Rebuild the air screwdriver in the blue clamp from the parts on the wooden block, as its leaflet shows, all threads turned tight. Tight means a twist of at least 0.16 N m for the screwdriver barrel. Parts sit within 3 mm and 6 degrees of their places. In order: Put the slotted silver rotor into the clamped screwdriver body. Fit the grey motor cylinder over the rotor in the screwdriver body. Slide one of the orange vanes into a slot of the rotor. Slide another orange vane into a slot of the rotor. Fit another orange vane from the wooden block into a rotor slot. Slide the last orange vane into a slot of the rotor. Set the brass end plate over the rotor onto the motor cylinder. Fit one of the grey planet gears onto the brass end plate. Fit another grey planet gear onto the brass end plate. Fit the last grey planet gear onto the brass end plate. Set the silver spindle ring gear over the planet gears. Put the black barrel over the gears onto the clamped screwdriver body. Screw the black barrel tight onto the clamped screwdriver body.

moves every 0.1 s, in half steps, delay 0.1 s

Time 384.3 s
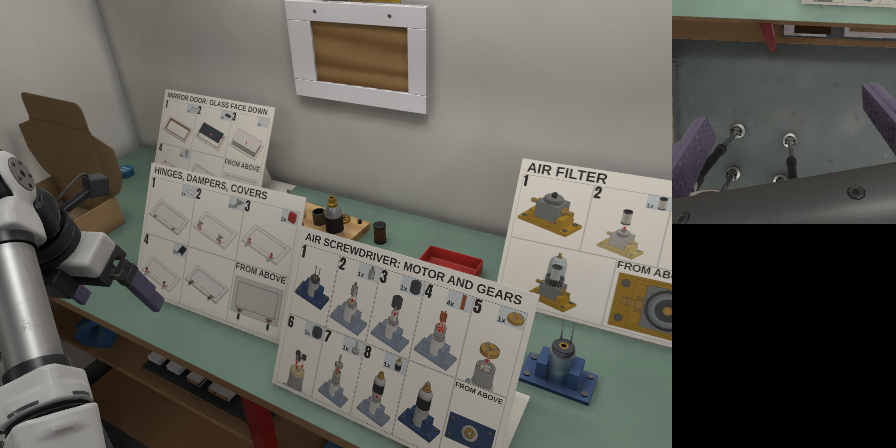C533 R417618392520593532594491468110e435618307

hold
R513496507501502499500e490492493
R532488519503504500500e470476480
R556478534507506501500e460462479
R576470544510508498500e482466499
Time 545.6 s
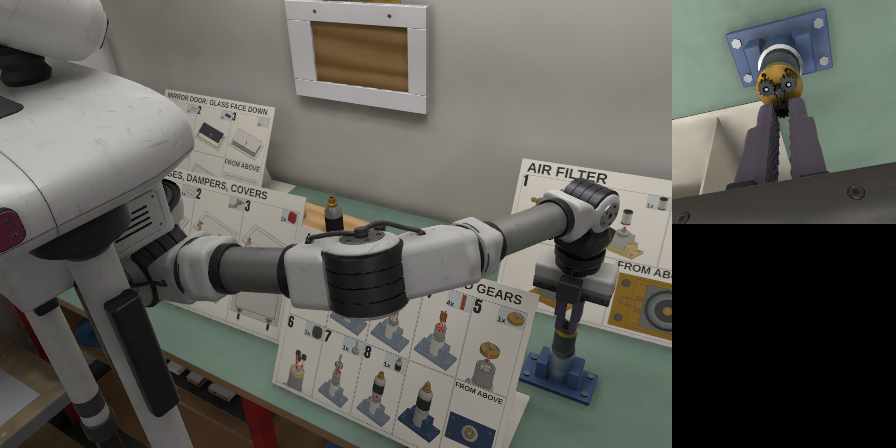C533 R579671419501600500584499445009e498603377

R500510500
R500510500
R500508500
R500506500
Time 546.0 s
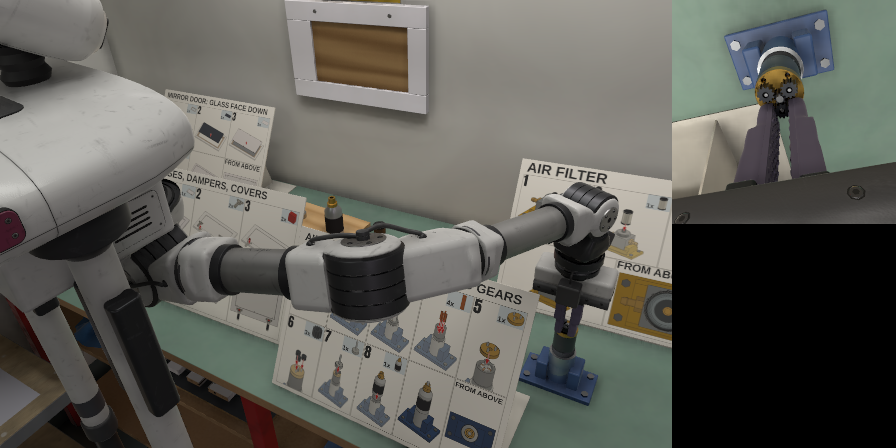C533 R579673419501600500584499445009e499604377

hold
R500500500
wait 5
R500500500500500500510
R500500500501500499506
hold
hold
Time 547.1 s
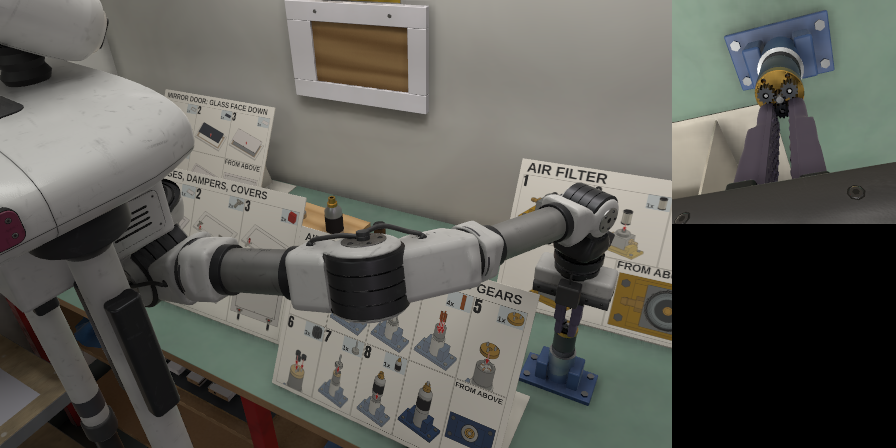C533 R579673419501600500584499445009e498604377

hold
hold
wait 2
R496476504501502499507
R489454514503502497500
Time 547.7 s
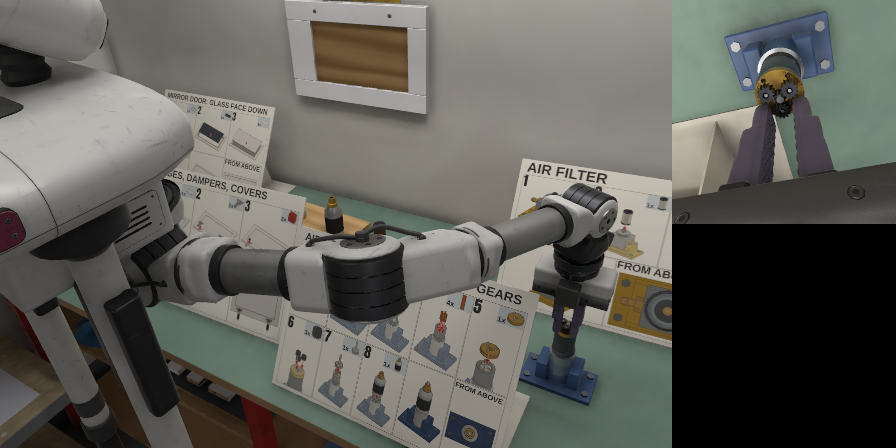C533 R579673419501600501584499445015e498604377

R466456542507504496500
R443478572510504495500
R432494587508506494500
R430498591510506493500
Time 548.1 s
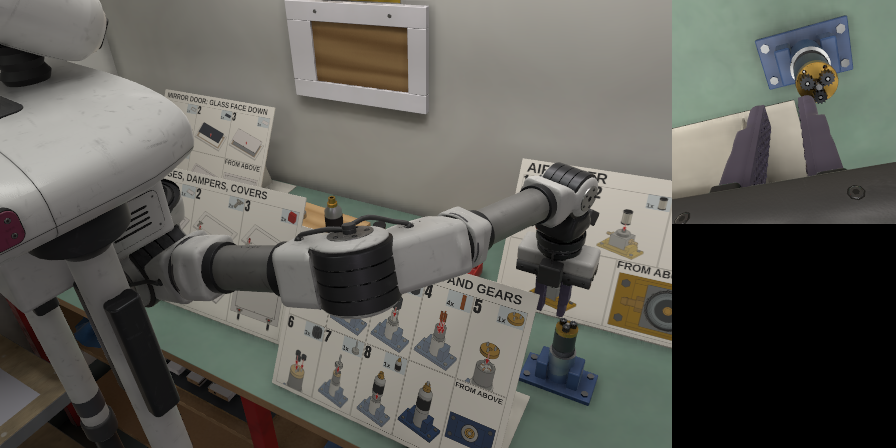C533 R572666427504600505582499443022e495599374

R429500590511506494500
R428500591511504494500
R428502591511504494500
R428502591513506493500
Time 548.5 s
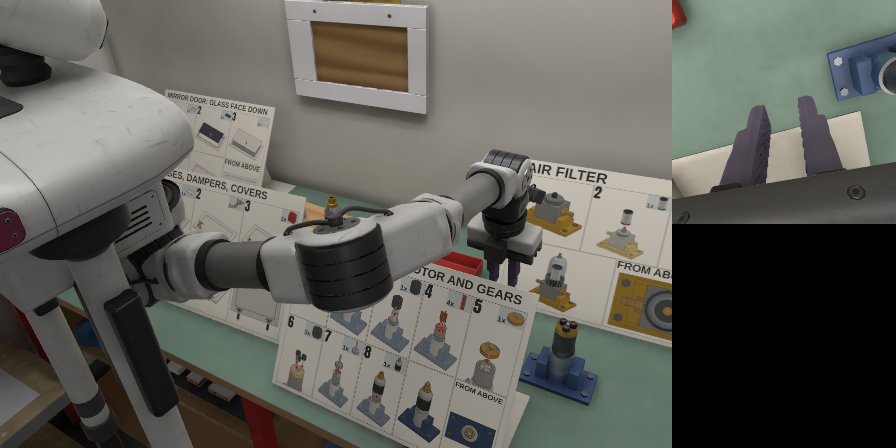C533 R557665446510599511580499440022e493594372

R428500591513506493500e507510507
R428500591510506493500e515516514
R429502590510504493500
R430500588510504493500
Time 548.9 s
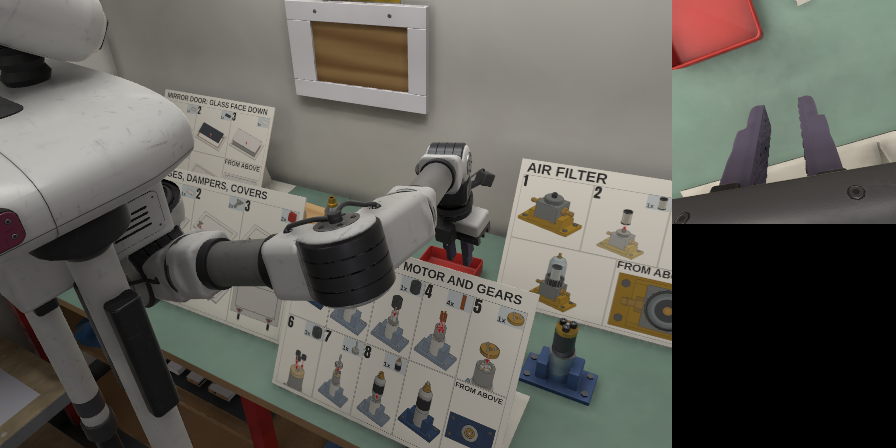C533 R542666465516597518577499436022e494594374

R429500590510506493500e522504538
R429500590510506493500e528520543
R429500590511506491500e527512550
R429500590511504491500e524498564
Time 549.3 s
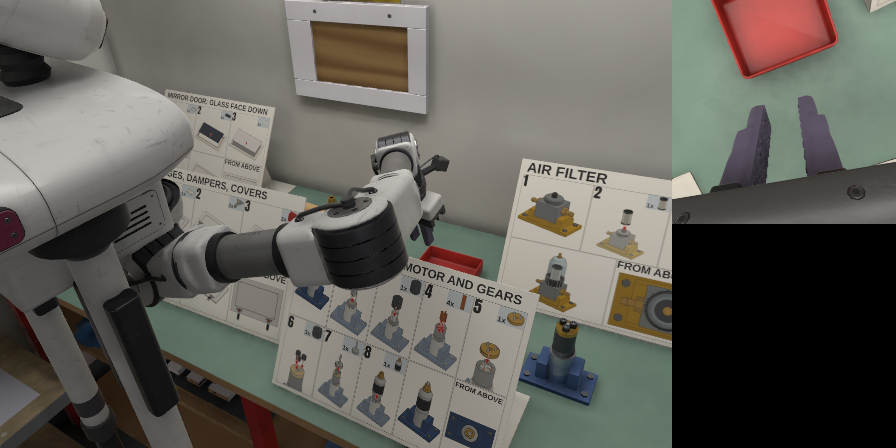C533 R527666484523594524574499433022e498595382

R429498590510504490500
R429500590508506491500
R430500588510506493500
R430500588510506493500
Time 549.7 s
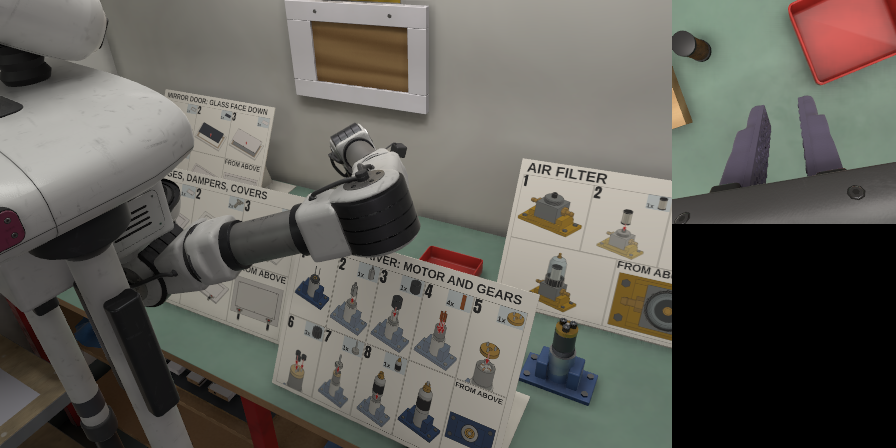C533 R512665503530591530572499430022e503593397

R430500588510506490500
R429500590510504490500
R430502588510504490500
R432502590508506491500
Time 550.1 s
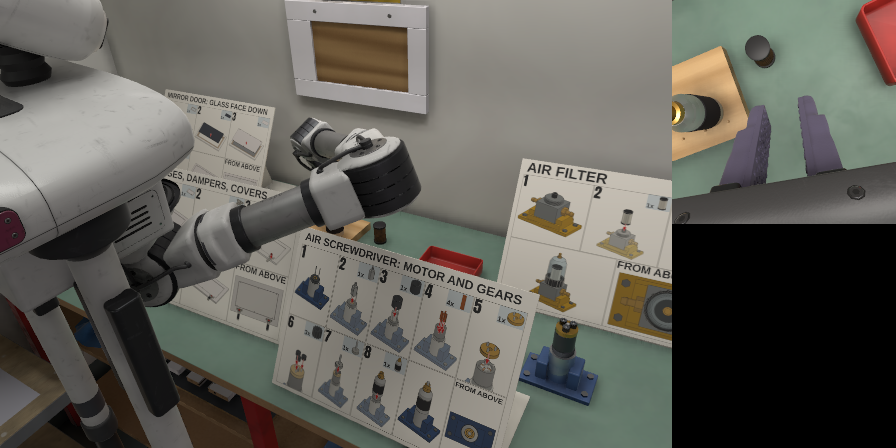C533 R497666522537586535569499428022e505593419

R432502590508506491500
R429502590510504490500
R429502590510504490500
R430502588510506490500
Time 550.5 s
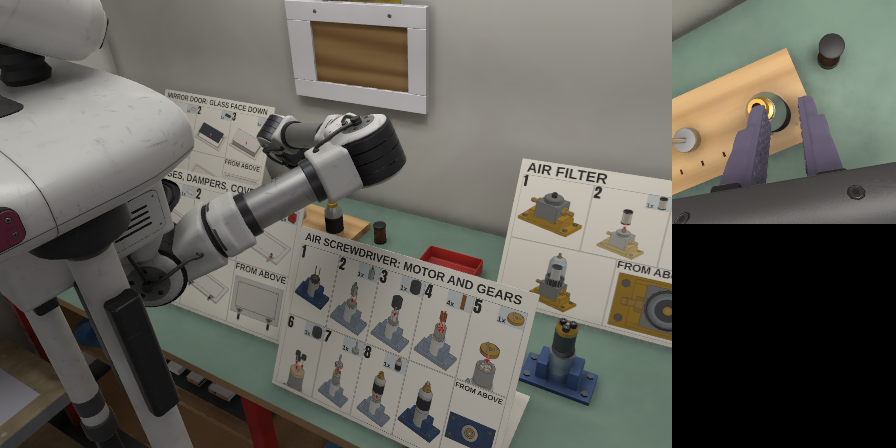C533 R483666540544581538566500425022e502595443

R430504588510506490500e448508610
R432510587508504488500e444516606
R443536572508504488500e447532593
R456564555508504491500e455546576
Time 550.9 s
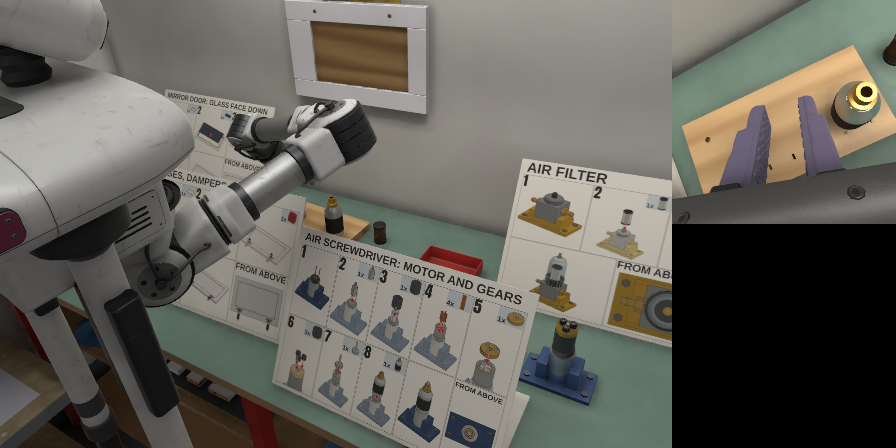C533 R468667559551575541563500422022e492598467

R471568539507504493500
R481554526505502494500
R489530512
hold
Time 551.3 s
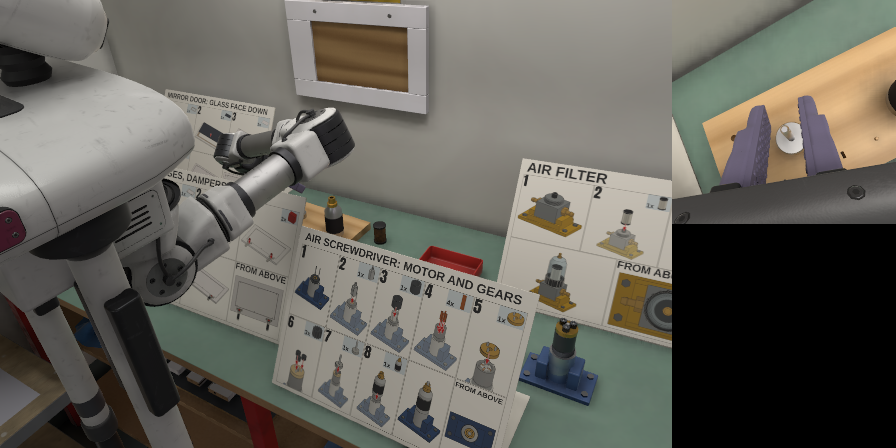C533 R461680568557570543560500420022e484607480

hold
hold
R501518501
R503536503
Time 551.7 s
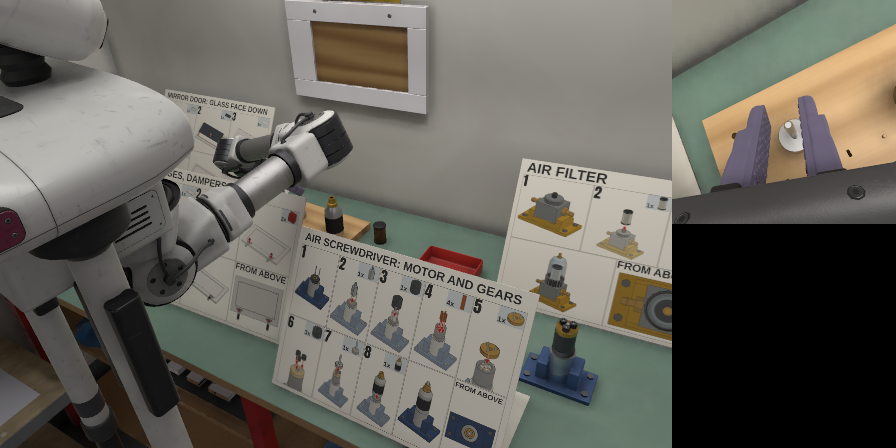C533 R460681569557570544561500421022e484608480

R501544501
R500536500
R499522499
R500508500
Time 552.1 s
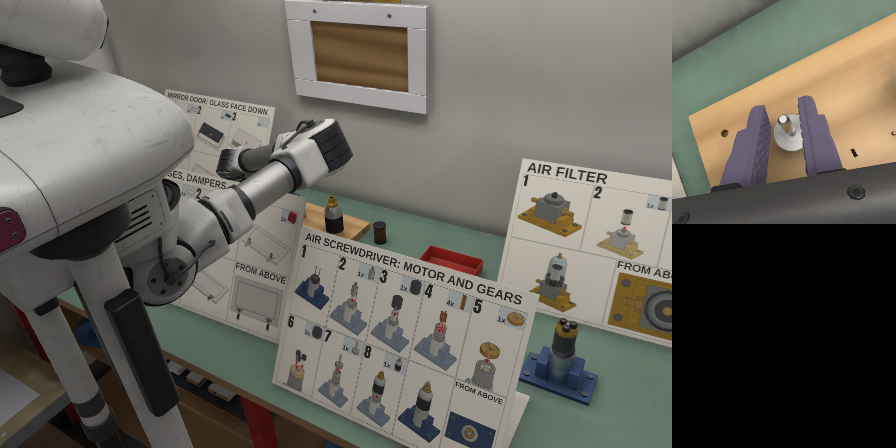C533 R461688569557570543561500420022e483613481

hold
hold
R500500500501500501478
hold
hold
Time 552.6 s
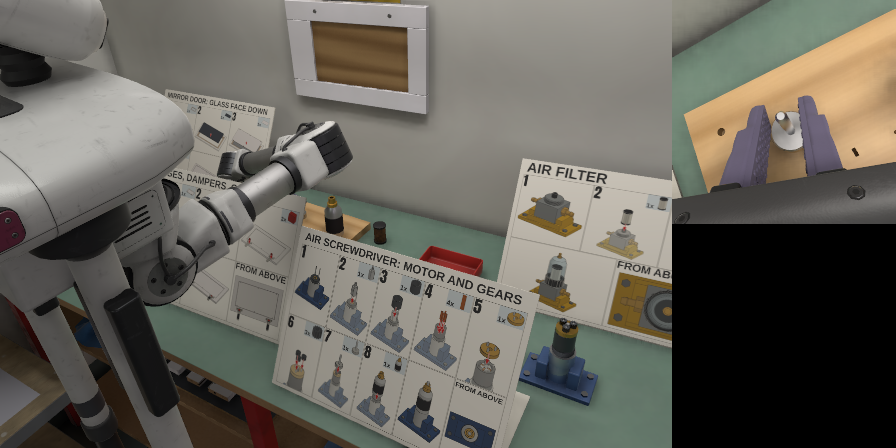C533 R461689569557570544561500421022e483613481

hold
hold
hold
hold
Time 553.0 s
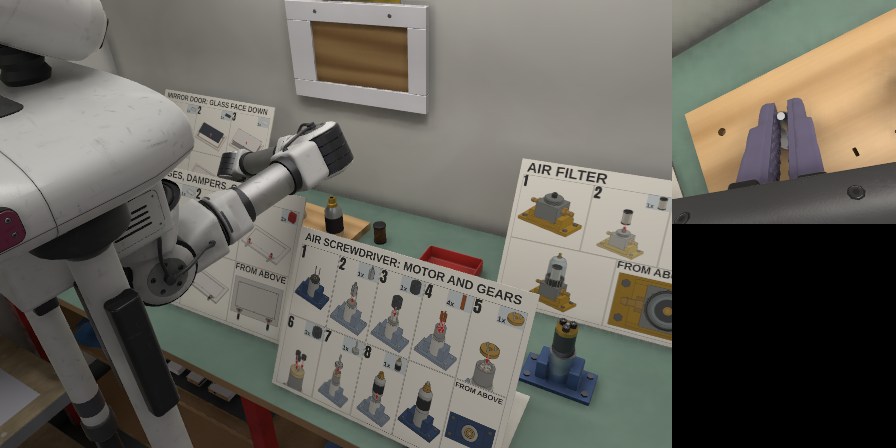C533 R461689569557570544561501421007e484613481

hold
R501478499500504500500
R505454494499506499500
R518430478500512500500
R533420459500516500500
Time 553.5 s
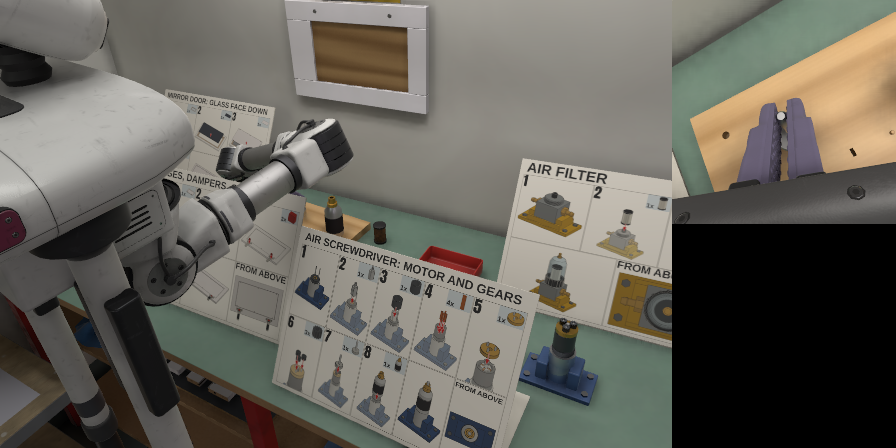C533 R461685568558570543559501419007e484611481

R545416446500520500500e526442455
R552416439499520499500e524438448
R555418436499522499500
R556424432500522500500
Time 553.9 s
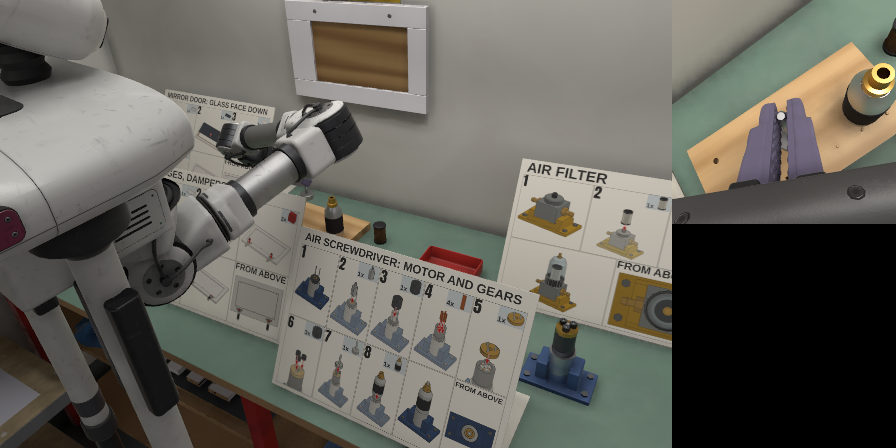C533 R469668558562570535549501413007e489600472

R562438426500522500500
R569454419499520499500
R573470412499522499500
R574480410500522500500e537498417
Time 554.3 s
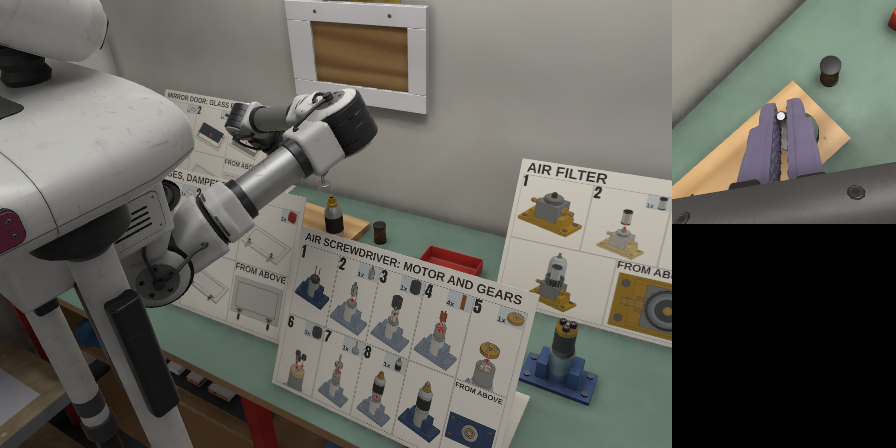C533 R482655543567570526535501406007e495591458

R574488410500520500500e540518414
R574494410500520500500e533514413
R572498409499520499500
R572498409499522499500
